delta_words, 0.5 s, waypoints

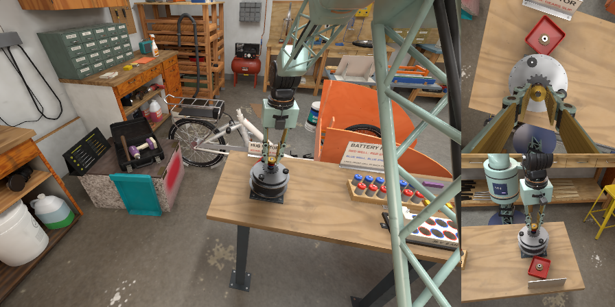R 173 538 683, 0 100 0, 100 0 -6, 32. Base. Camera 732, 0 60 80, 100 0 0

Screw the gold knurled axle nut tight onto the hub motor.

R right 0 cw 46 close 32 B500499500
